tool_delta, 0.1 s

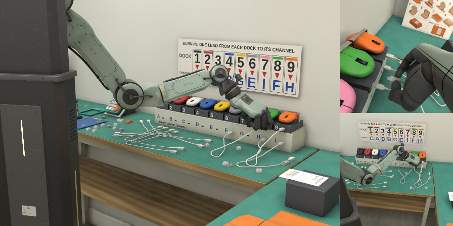R 339 469 1612, 27 93 24, 70 -2 -71, 1, tips 22 42 128, 25 70 131, 8 54 75, -14 52 67. Base. Camera 552, 0 24 97, 100 0 0

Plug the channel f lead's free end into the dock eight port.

R513499504500504498499t501509496i502491495m500500500r500500499
